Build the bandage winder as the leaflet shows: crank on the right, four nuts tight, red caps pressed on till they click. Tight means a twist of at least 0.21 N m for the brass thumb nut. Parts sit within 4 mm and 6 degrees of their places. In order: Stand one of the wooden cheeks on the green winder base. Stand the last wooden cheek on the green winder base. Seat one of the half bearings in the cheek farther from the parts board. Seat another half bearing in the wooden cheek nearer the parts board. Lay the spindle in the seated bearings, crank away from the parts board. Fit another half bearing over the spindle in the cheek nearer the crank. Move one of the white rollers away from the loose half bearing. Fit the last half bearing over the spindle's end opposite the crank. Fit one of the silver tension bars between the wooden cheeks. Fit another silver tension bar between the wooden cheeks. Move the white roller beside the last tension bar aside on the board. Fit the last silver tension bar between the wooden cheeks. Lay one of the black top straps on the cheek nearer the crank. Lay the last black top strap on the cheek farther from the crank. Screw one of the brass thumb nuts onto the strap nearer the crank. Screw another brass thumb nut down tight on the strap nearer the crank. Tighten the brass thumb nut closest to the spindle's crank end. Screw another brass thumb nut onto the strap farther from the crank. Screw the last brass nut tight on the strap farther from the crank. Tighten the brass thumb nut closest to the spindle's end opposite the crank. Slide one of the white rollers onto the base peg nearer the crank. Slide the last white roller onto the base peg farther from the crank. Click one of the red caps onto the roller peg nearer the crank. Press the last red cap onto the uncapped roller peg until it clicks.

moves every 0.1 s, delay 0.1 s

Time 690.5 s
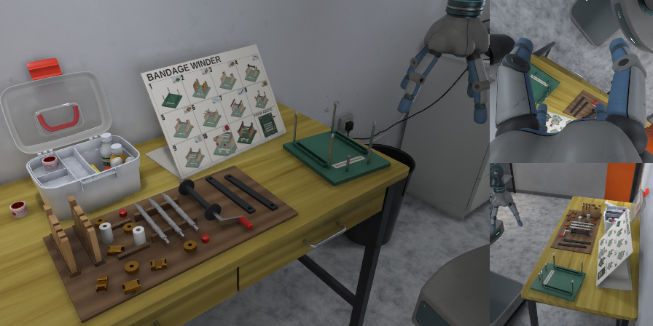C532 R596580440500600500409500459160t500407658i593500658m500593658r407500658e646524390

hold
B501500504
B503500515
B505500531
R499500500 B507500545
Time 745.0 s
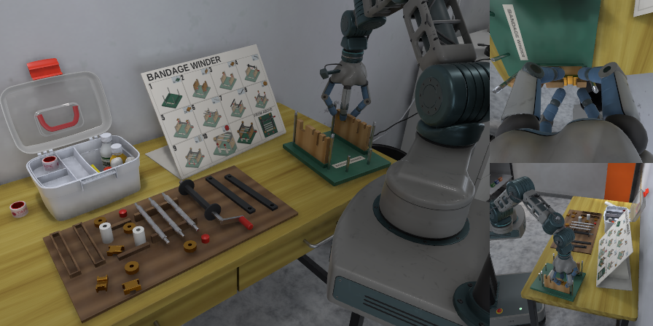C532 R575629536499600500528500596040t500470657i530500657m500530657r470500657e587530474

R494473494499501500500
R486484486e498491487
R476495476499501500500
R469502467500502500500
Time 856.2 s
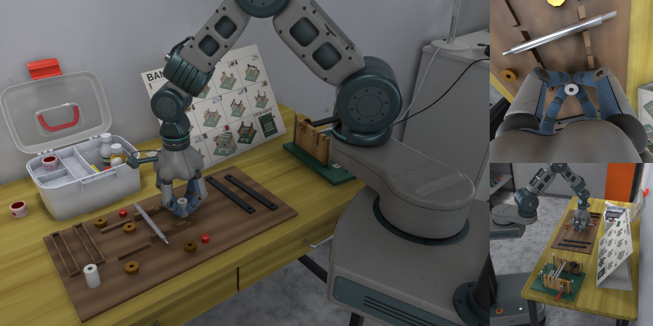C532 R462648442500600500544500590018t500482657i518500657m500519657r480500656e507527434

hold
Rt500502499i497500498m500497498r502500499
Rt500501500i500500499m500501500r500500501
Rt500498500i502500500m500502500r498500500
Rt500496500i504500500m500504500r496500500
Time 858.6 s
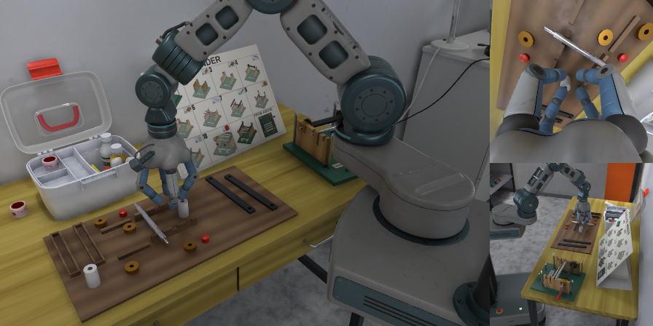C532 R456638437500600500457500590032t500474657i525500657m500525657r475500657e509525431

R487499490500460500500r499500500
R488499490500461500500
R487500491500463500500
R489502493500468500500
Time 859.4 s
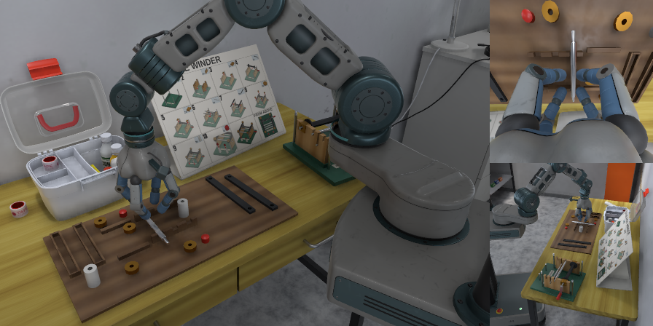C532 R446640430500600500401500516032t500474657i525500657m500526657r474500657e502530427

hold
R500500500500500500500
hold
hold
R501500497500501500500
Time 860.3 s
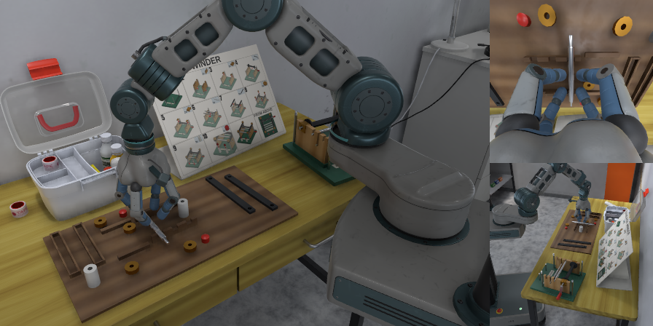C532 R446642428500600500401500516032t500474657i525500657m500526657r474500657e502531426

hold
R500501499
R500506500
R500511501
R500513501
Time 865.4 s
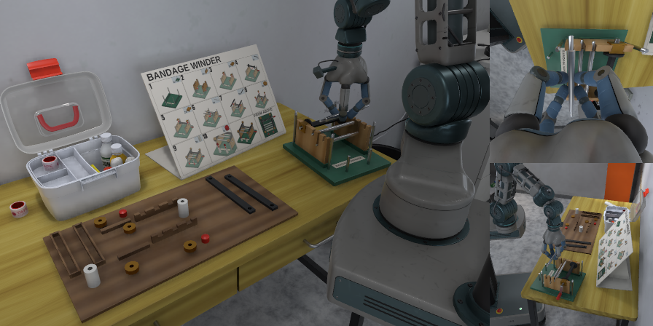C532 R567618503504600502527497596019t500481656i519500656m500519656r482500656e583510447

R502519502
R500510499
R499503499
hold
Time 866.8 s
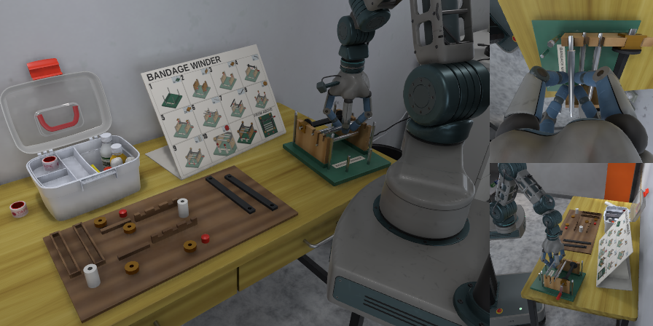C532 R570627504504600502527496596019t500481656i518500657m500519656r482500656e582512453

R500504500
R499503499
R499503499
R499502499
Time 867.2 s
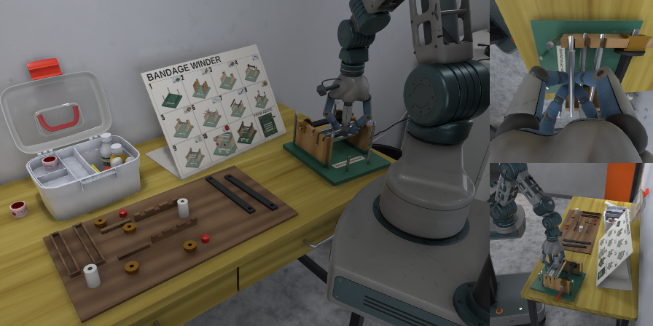C532 R570629504504600502527497596019t500481656i518500657m500519656r482500656e582513454

R498501499
R497501499500500501500
R498501499499500501500
R500502499499500502500
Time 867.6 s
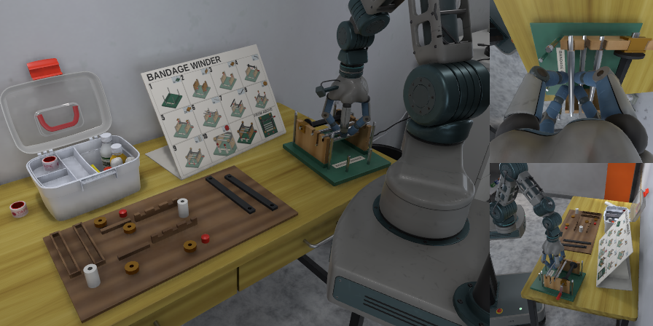C532 R569630504503600502527497596019t500481656i518500657m500519656r482500656e582513454

R500503500499500502500
R501503501499500502500
R501503501499500502500
hold
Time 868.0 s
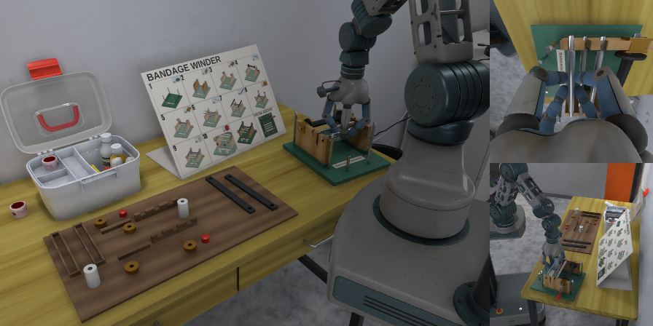C532 R569631504500600501527499596019t500481656i519500657m500519656r482500656e583514456

R501501500
hold
hold
R500503500
R500506500
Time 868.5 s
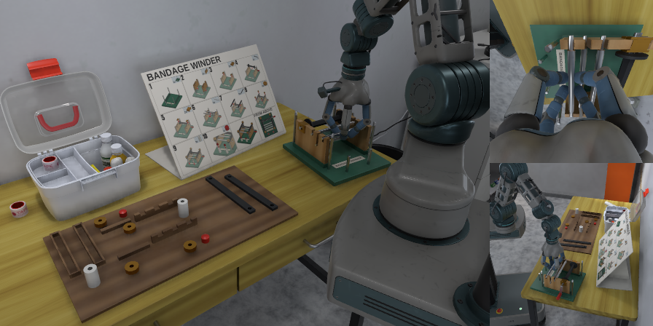C532 R569632504499600500527500596019t500481656i519500657m500519656r482500656e583514456

R500505500i493500496
hold
hold
Rt500502499i496500498m500497499r504500498
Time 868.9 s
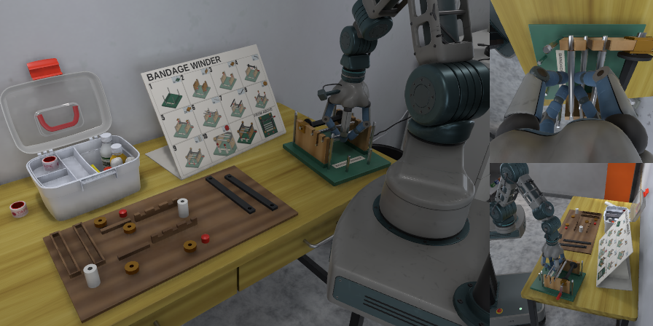C532 R569634504499600500527500596019t500481656i518500656m500519656r482500656e583515457

Rt500500499i500500501m500501500r499500500
Rt500498500i502500500m500502500r498500500
Rt500496500i504500500m500504500r496500500
Rt500496501i504500500m500504500r496500500
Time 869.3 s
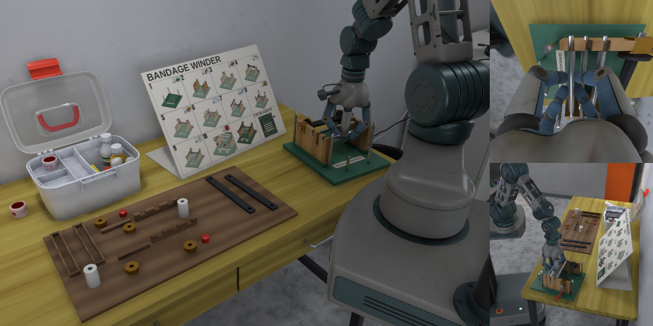C532 R569634504500600500527500596021t500480656i520500657m500520656r480500657e583515457

Rt500497500i503500500
Rt500498500i503500500r497500500
Rt500498501i503500501m500502501r497500501
Rt500498501m500502501
Rt500498501i502500501m500502501r498500501
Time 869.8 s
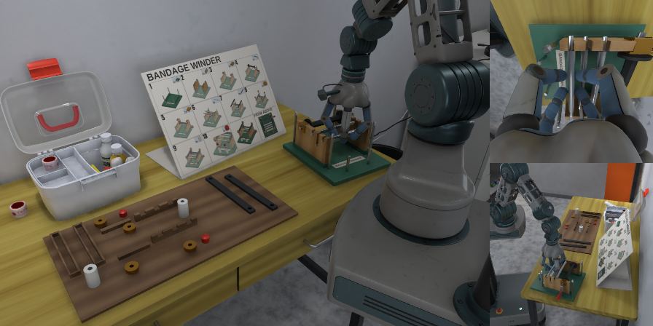C532 R569634504499600500527500596032t500474657i526500657m500525657r474500657e583515457

hold
Rt500499500
Ri501500500m500501500r499500500
R500495500t500496500i504500500m500505500r496500500
R500485500i504500500r496500500
R500473500500496500500
R500462500499489500500
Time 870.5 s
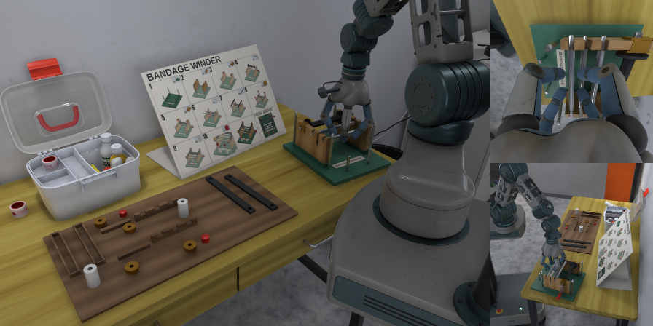C532 R569631504499600500527500596039t500471657i529500658m500529657r471500657e583514456

R493463495499483500500
R480475488500479500500
R467492481500475500500
R458507476500470499500
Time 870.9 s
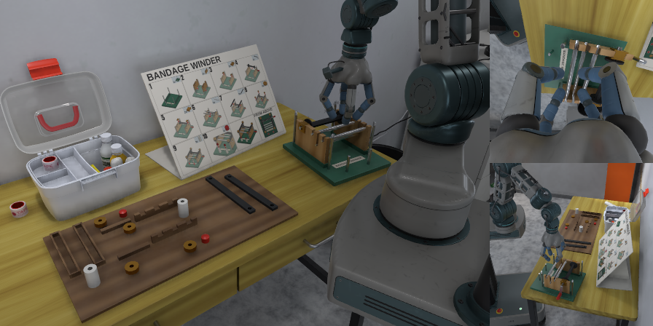C532 R565617502499600501505500600042t500470658i530500658m500531657r470500658e585509446

R454516472500465499500
R451520470500462500500
R450520470499461500500
R450519470500460500500
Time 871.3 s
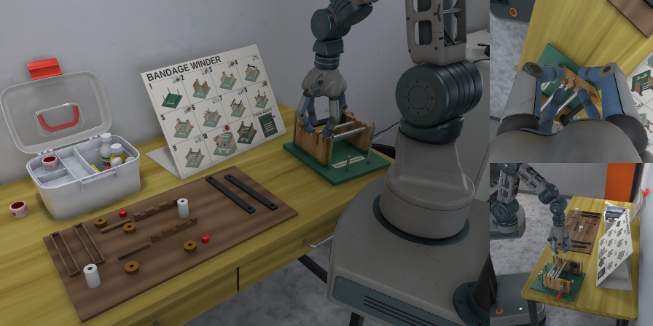C532 R546622491500600500456500590042t500470658i530500658m500531657r470500658e576509445

R450519470500460500500e469508503
R450519470500462500500
R451519470500465501500
R451519471500468501500
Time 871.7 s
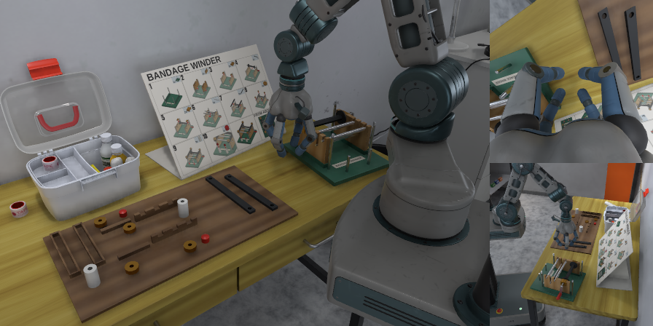C532 R525631478501600500414500550042t500470658i530500658m500531657r470500658e562512447

R456518474500474500500
R464517478500481500500
R475516485500488501500
R488515492
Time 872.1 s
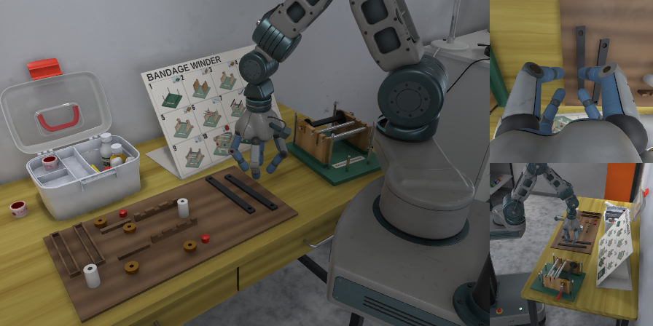C532 R506639467501600500401501513042t500470658i530500658m500531657r470500658e545517446

R496511497
hold
R500501500
hold
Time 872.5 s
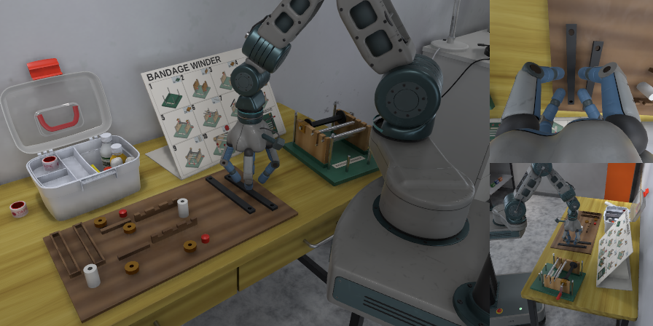C532 R502643465500600500400500508042t500470658i530500658m500531657r470500658e540519447

hold
R500506501
R500512501
R500514500
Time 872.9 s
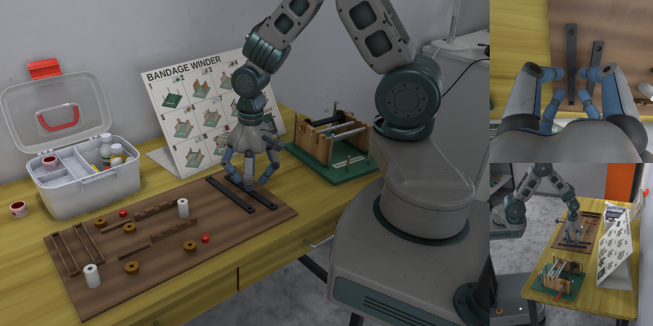C532 R502644465500600500400500509042t500470658i530500658m500531657r470500658e539520447

R500512500
R500511500500501500500
R500509500
R500505500
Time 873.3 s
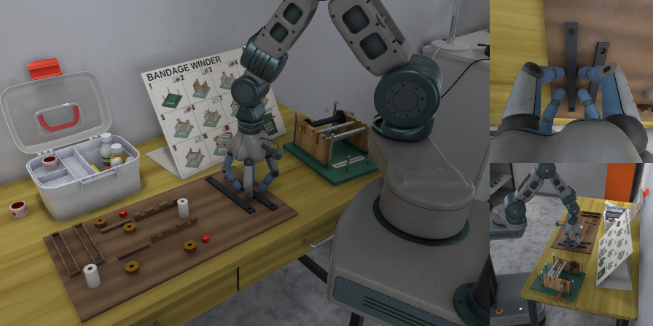C532 R502651465500600500400500509042t500470658i530500658m500531657r470500658e536523449

hold
hold
Rt500505500i494500500m500496500r505500500
hold
Rt500505500m500496500r505500500
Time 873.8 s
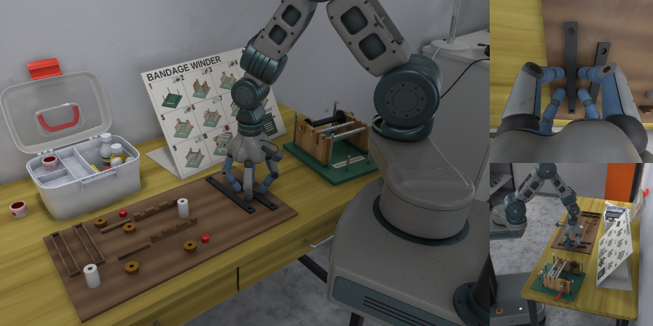C532 R502651465500600500400500509042t500470658i530500658m500531657r470500658e535524449

Rt500505500i494500500m500496500r505500500
Rt500505500i494500500m500496500r505500500
Rt500505500i494500500m500496500r505500500
Rt500500499i500500499m500496500r501500499
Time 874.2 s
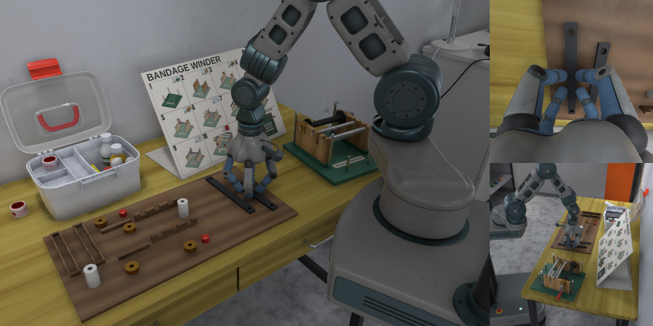C532 R502651465500600500400500509029t500477658i523500658m500525657r477500658e535524449

R500501500t500499499m500496500r500500499
Rt500504498i493500497m500498499r505500498
Rt500508498i488500496m500494497r510500497
hold
Rm500494497
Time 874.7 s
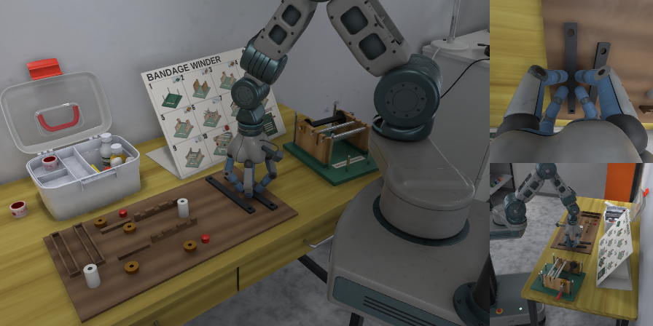C532 R502651465500600500400500509025t500479657i521500658m500522657r479500657e535524449

hold
Rt500504498i491500496m500496498r506500497
Rt500505498i490500496m500494498r507500497
R500502500i489500495m500493497r509500496
R500499500t500506497i488500494m500492496r510500495
R500495500t500507497i487500494m500491496r511500495
R500492500t500508496i486500493m500490495r512500494
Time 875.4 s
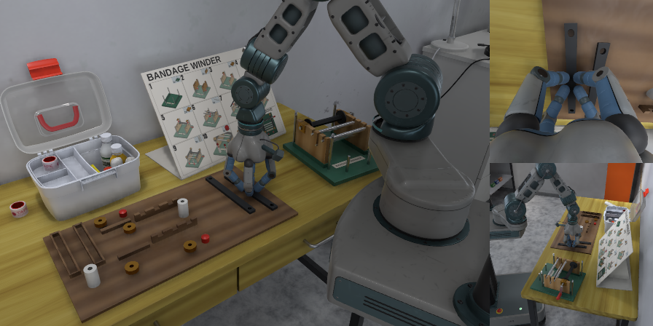C532 R502651465500600500400500510018t500482656i518500657m500519656r482500656e535523449

R500490500t500509496i484500492m500488494r513500493
R500487500t500509495i483500491r514500492
R499482500t500510495m500486493r515500492
R500471500
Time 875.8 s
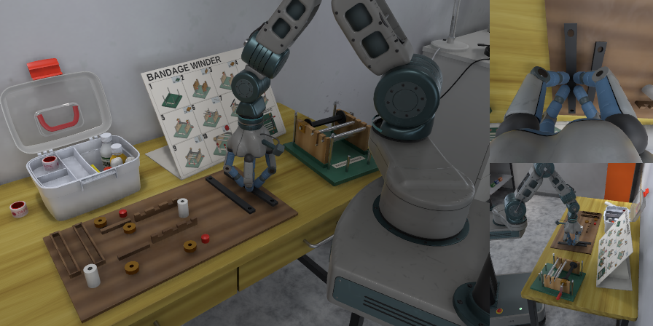C532 R502646465500600500400500509018t500482656i518500657m500519656r483500656e538521448

R502461502500501500500
R510457508500502500500
R521459517499503499500
R533471526499503499500
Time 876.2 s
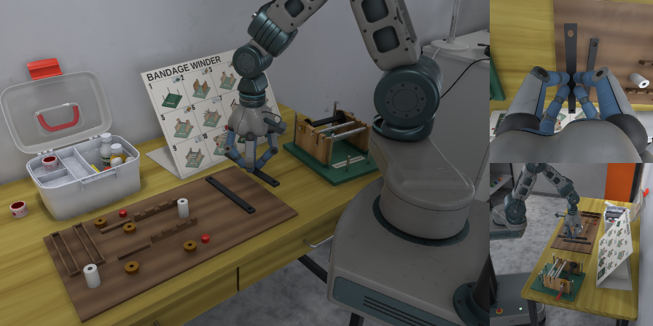C532 R504631466499600501401499511018t500482656i518500657m500519656r483500656e549514443

R540484533500503500500
R545492536500503500500e532499508
R546493536500503499500e530501508
R546493536500503499500
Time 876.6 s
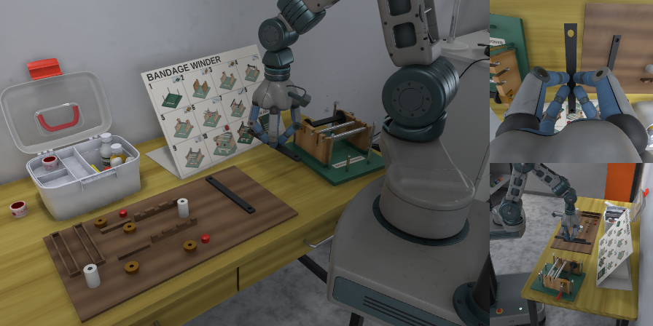C532 R520622479499600500401499515018t500482656i518500657m500519656r483500656e564511444

R545493537500503500500
R545493537500503500500
R546493536500504500500
R545494536500504499500
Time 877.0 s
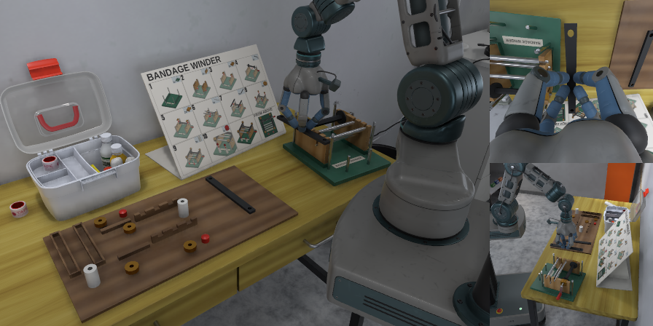C532 R540619495500600500402500519018t500482656i518500657m500519656r483500656e574511448

R545494536501503499500
R546493536501503500500
R545493536
R543493535500502499500
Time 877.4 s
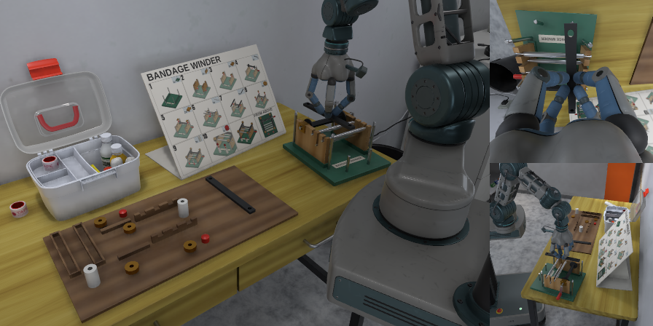C532 R560616510500600500403500524018t500482656i518500657m500519656r483500656e582513453

R540495532500502499500
R533500526501502500500
R525507520
R514511512
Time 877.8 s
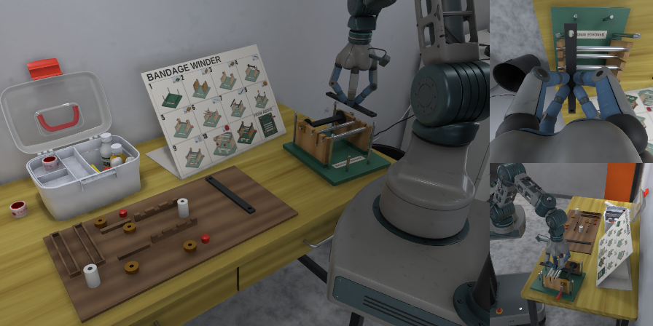C532 R577615523500600499404500527018t500482656i518500657m500519656r483500656e588517460

R505512504
R501508500
hold
hold
